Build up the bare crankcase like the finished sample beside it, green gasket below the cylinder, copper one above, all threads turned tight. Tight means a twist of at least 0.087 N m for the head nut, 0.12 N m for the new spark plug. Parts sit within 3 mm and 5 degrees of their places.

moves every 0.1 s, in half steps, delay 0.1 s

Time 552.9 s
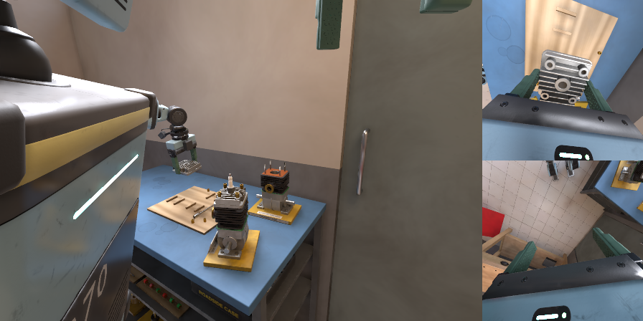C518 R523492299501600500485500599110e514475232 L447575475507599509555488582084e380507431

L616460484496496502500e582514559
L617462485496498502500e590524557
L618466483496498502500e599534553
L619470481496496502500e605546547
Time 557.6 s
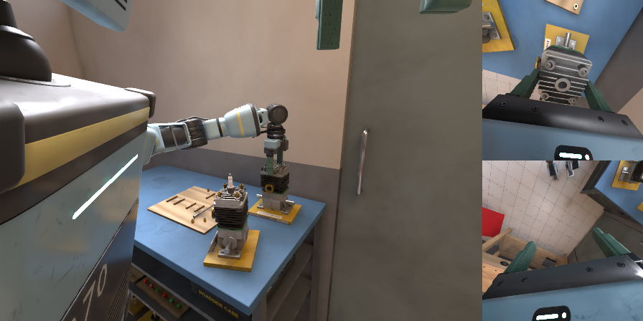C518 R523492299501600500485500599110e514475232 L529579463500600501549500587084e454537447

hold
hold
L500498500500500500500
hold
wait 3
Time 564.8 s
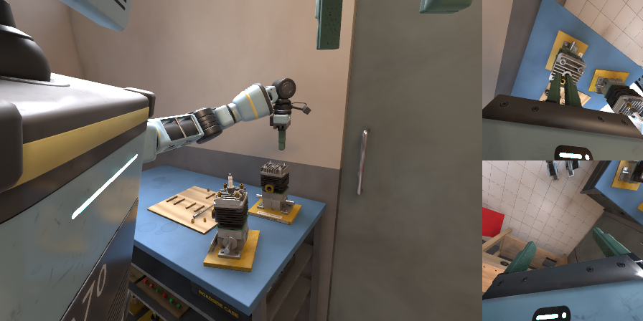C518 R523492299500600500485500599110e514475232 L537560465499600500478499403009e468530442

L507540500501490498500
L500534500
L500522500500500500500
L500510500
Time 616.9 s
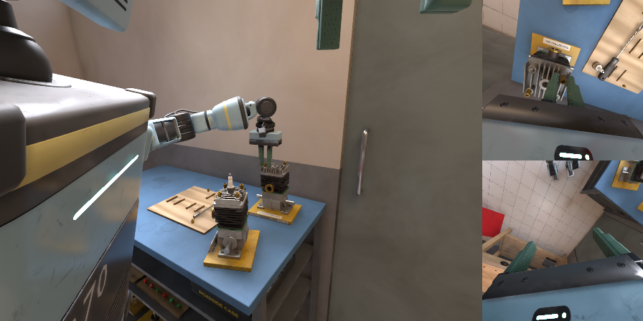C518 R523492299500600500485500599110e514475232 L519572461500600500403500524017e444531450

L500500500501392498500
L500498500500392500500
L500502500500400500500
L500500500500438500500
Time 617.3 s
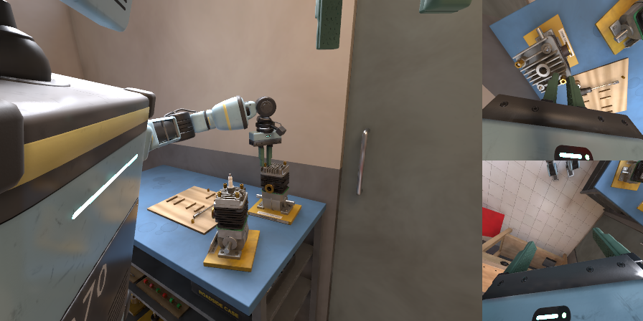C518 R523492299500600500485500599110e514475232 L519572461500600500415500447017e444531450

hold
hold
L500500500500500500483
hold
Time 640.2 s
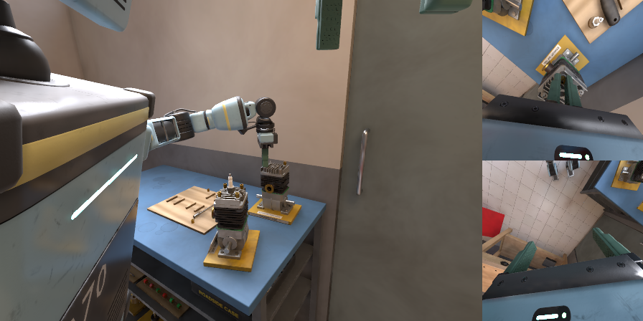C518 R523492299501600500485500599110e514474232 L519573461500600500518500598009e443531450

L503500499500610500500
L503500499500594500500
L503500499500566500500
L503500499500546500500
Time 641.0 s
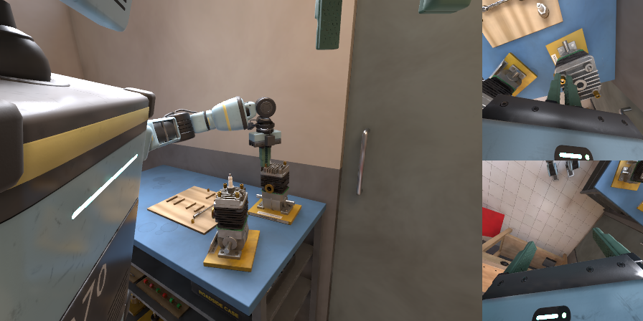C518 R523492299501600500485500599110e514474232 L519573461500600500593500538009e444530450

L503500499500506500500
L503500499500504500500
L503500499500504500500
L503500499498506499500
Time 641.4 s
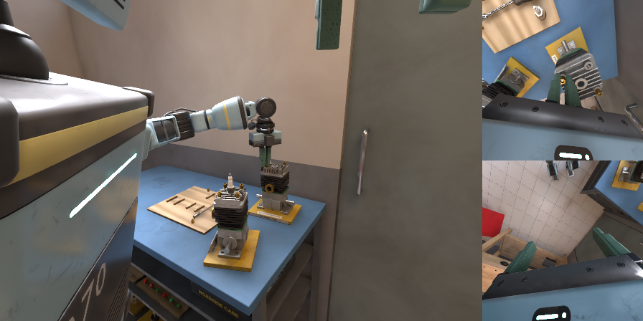C518 R523492299500600500485500599110e514474232 L519573461499600500594500534009e444530450

L503500499498506499500
L503500499500504500500
L503500499500506500500
L503500499500506500500
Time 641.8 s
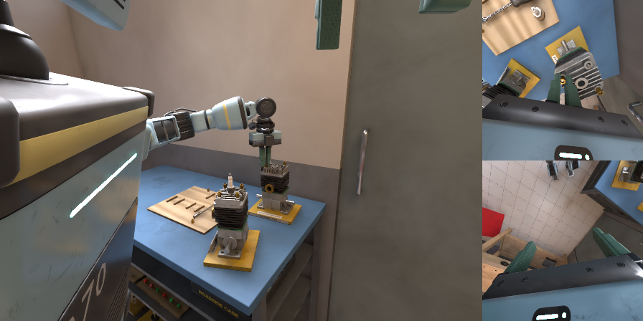C518 R523492299501600500485500599110e514474231 L519573461499600500595501530009e444530450

L503500499500504500500
L503500499501506498500
L503500499501506498500
L503500499498506499500
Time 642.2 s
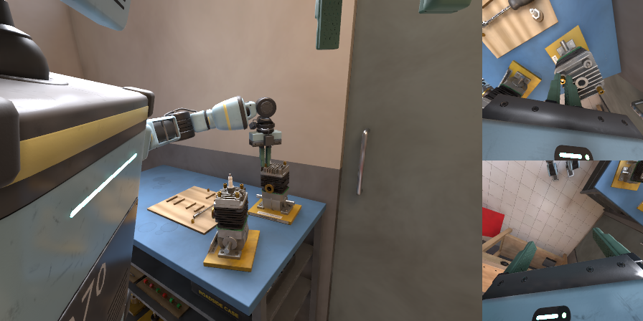C518 R523492299501600500485500599110e514474232 L519573461500600501597500526009e444530450

L503500499498506499500
L503500499500504500500
L503500499500504500500
L503500499500508500500
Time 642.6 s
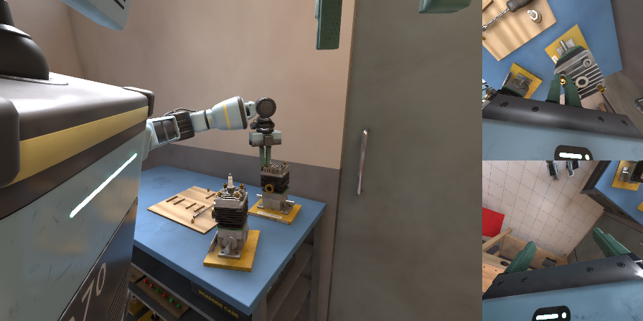C518 R523492299501600500485500599110e514474232 L519573461500600500597500522009e444530450

L503500499500512500500
L503500499500516500500
L503500499500516500500
L503500499500514500500
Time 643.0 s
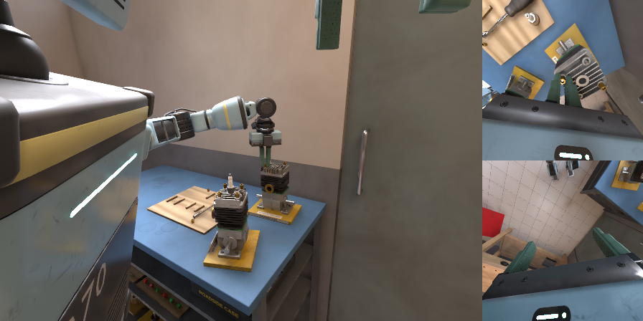C518 R523492299501600500485500599110e514474232 L519573461499600500599501513010e444530450

L503500499500510500500
L503500499500506500500
L502500501499506497500
L502500501499506497500
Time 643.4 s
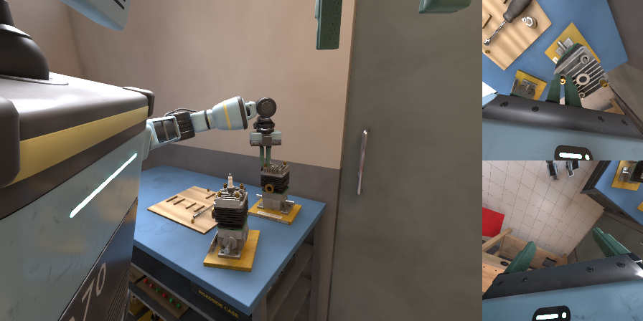C518 R523492299501600500485500599110e514474232 L519573461499600500600501507010e444530450

L502500501500506500500
L503500499500508500500
L503500499500512500500
L502500501500512500500
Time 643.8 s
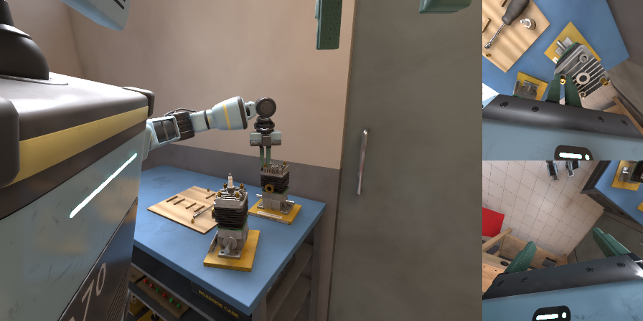C518 R523492299501600500485500599110e514474232 L519573461500600500600500502010e444530450

L502500501500510500500
L502500501500506500500
L503500499500504500500
L503500499500506500500
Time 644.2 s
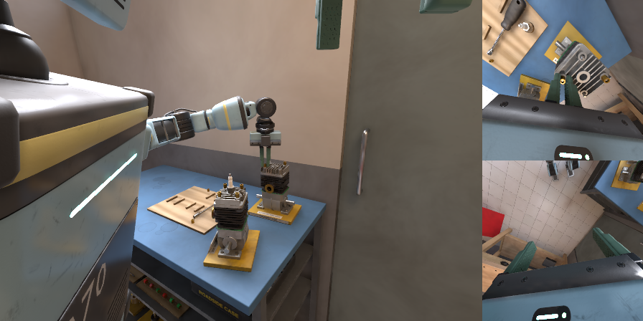C518 R523492299501600500485500599110e514474232 L519573461499600500600501494010e444530450

L503500499500506500500
L502500501501504498500
hold
hold
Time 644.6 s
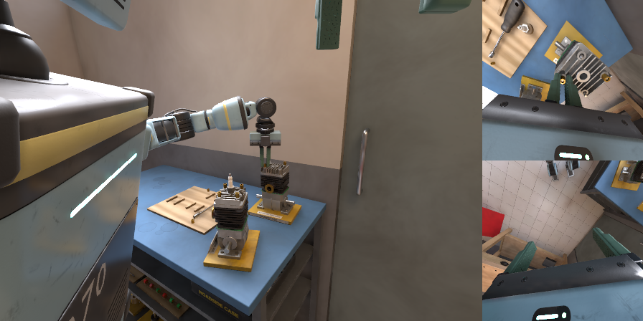C518 R523492299501600500485500599110e514474232 L519573461500600500600500491010e444530450

hold
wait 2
L502500501500500500512
hold
hold
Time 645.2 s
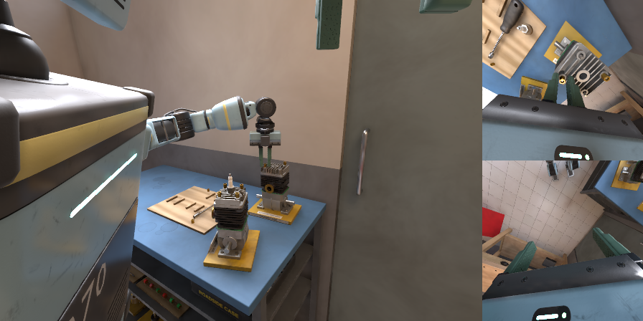C518 R523492299501600500485500599110e514474231 L519573461500600500600500490022e444530450

hold
L498500499
hold
hold
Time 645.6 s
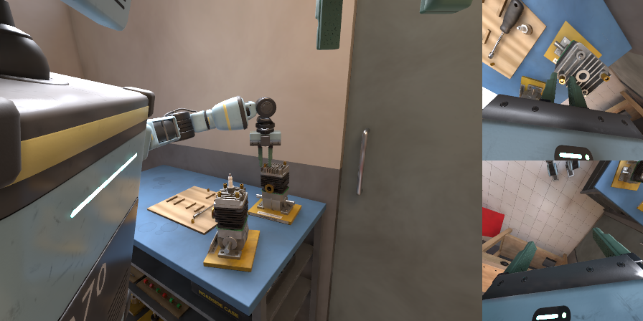C518 R523492299501600500485500599110e514474232 L519572461500600500600500491022e444530450

hold
L498476499500498500500
L492452498500490500503
L467448490500460500500
L436462483500426500500
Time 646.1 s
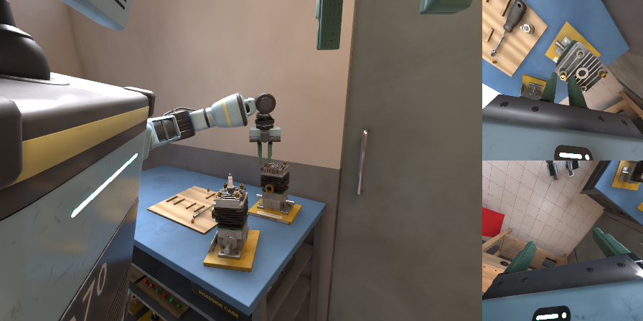C518 R523492299500600500485500599110e514474232 L518566460500600500600500498025e441528450

L417492480500406500500
L411520478500398500500
L412536477500396500500
L410546476500394500500e400472488
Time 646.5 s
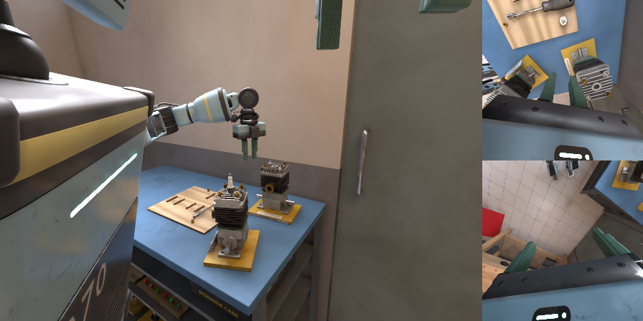C518 R523492299500600500485500599110e514474232 L500566456500600501577499563025e421523450

L410552476498394499500
L409554477498394499500
L409556477500394500500
L410560476500396500500e422470467
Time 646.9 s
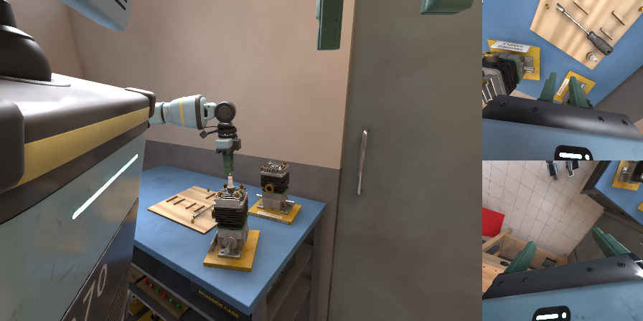C518 R523492299500600500485500599110e514474232 L480577451500600501509499600025e401516445

L410562476500396500500e428476465
L411564478500396500500e436476463
L413566479500398500500e445474463
L418570478500404500500e454482468
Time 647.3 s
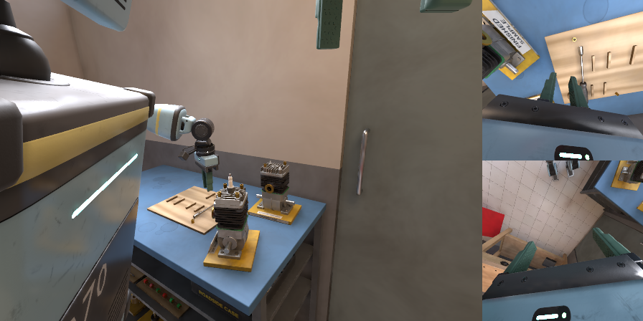C518 R523492299501600500485500599110e514474232 L463589446500600501443499582025e389511439

L440568484500428500500
L464566491500456500500
L483556497500478500500
L496538500
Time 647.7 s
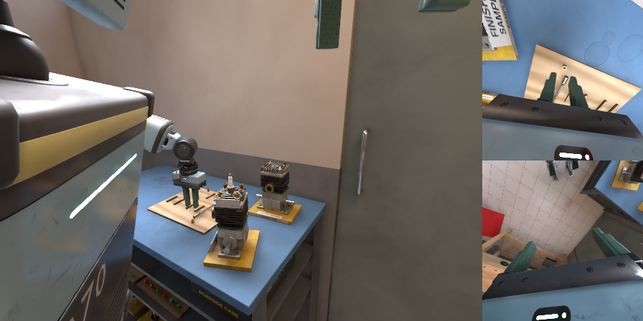C518 R523492299500600500485500599110e514475232 L449606442500600500408500539025e385510435

L500518500
L500506500
hold
hold
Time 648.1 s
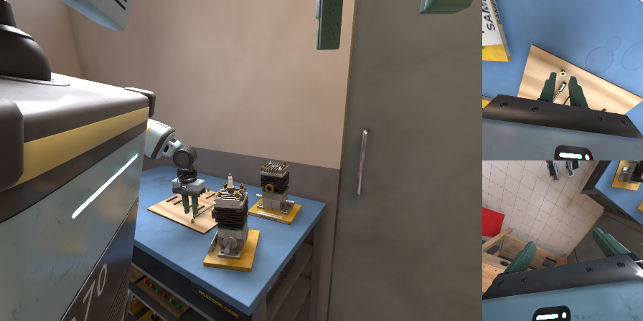C518 R523492299501600500485500599110e514474232 L449610442500600500407500538025e386510436

hold
L501512503500504500500
L500526504500506500500
L498534503500506500500
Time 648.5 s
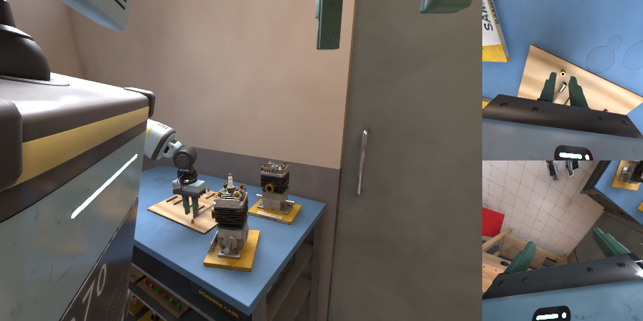C518 R523492299501600500485500599110e514474232 L449613443500600500408500540025e387511437

L499534502500504500500
L500528500e511514509
L501520498e506514506
L500510500
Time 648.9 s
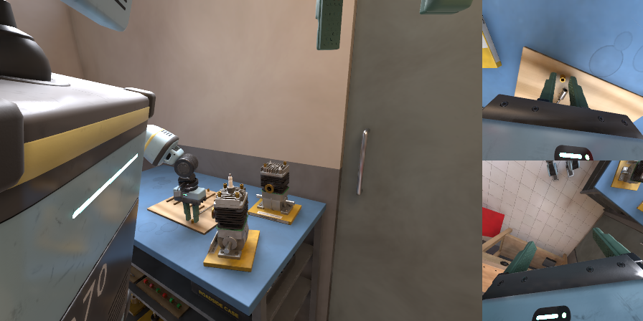C518 R523492299500600500485500599110e514475232 L449619443500600500409500541025e390514439

hold
hold
hold
L500500500500500500475
hold
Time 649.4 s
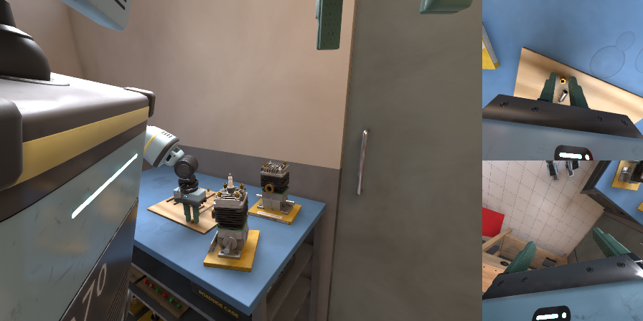C518 R523492299500600500485500599110e514474232 L449619443500600500409500541019e390514440

hold
hold
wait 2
L500476500
L500448500
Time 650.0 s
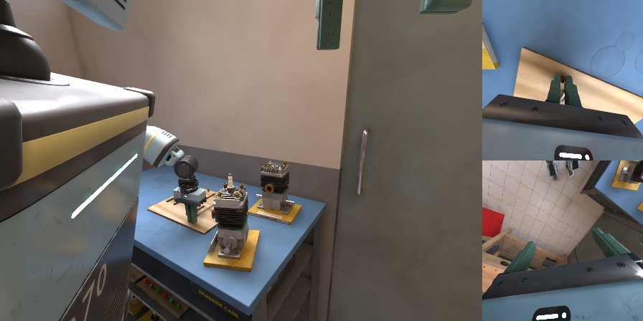C518 R523492299500600500485500599110e514474232 L449619443500600500409500541009e389513439

L502420501
L508400502500496500500e461478471
L522390506500486500500e470486476
L537390512500476500500e492494491
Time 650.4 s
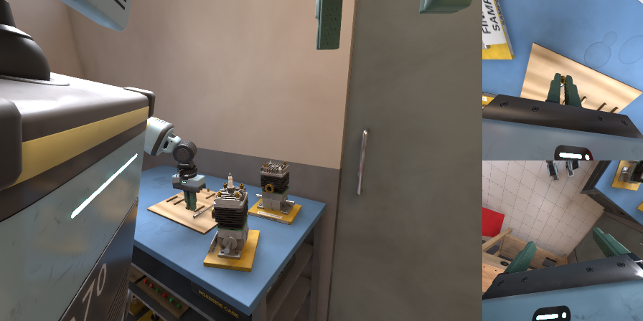C518 R523492299501600500485500599110e514474232 L450600443500600501408500539009e382508433

L553396519499462502500e516502512
L570404527500452500500
L585420533500442500500
L595434536500436500500
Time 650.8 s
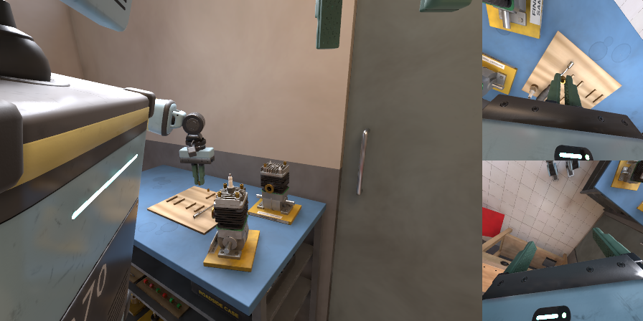C518 R523492299501600500485500599110e514475232 L462578448500600501400499510009e389509438

L605446538501430498500
L609456540501426498500
L610464541501424498500
L610470541503424499500
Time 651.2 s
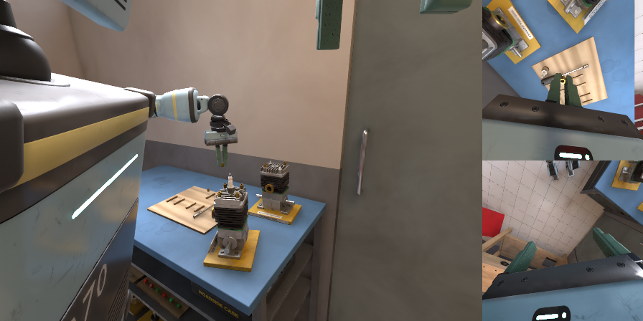C518 R523492299501600500485500599110e514475232 L485566457500600500409500458009e411517448

L610474541502424501500
L609478540502426501500
L601482538503430499500e621536494
L593486535503436499500
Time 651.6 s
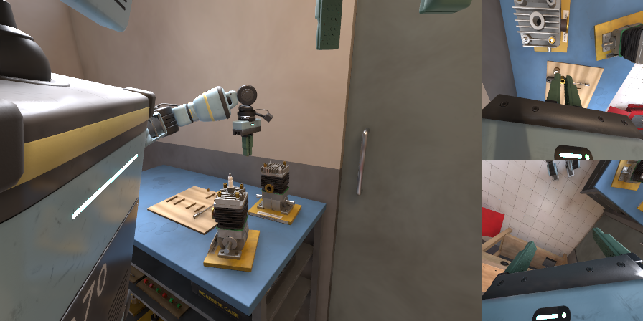C518 R523492299501600500485500599110e514475232 L508561466499600499446499416009e440529450

L579494532503446499500
L564508525503456499500
L541524517504472498500
L518536508503488499500
